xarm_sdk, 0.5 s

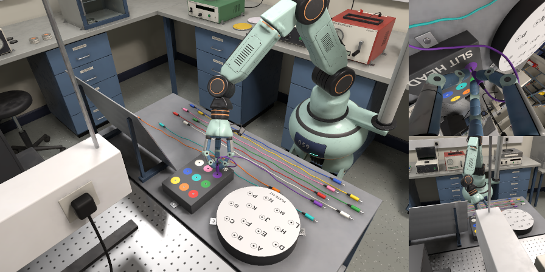R 542 -80 81, 50 37 -79, 55 57 61, 14, tips 0 -23 147, 12 0 144, -10 1 143. Base. Camera 1043 399 766, -53 -57 -63, -70 71 -4
arm.set_servo_cartesian([541.7, -79.7, 80.8, 142.0, 4.5, 132.3])
arm.set_gripper_position(81)
arm.move_thumb(0.0, -22.6, 146.6)
arm.move_index(11.7, 0.5, 143.6)
arm.move_middle(-10.0, 0.8, 142.8)
base.move(0.0, 0.0, 0.0)

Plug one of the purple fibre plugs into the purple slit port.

arm.set_servo_cartesian([544.4, -79.2, 73.4, 142.0, 4.5, 132.3])
arm.set_gripper_position(0)
arm.move_index(-4.1, -0.6, 135.9)
arm.move_middle(4.1, -1.5, 135.3)
base.move(0.1, 0.0, 0.0)
